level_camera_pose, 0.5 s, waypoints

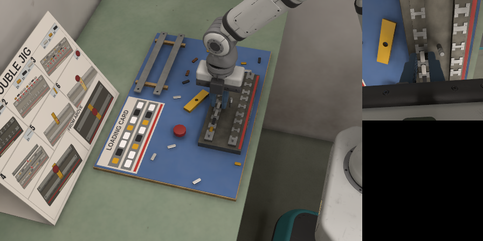R 69 936 824, 0 100 0, 96 0 -27, 18. Camera 991, -2 77 63, 100 3 0
R517734456500600500596500473018

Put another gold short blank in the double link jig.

R514732501500600500600500493018
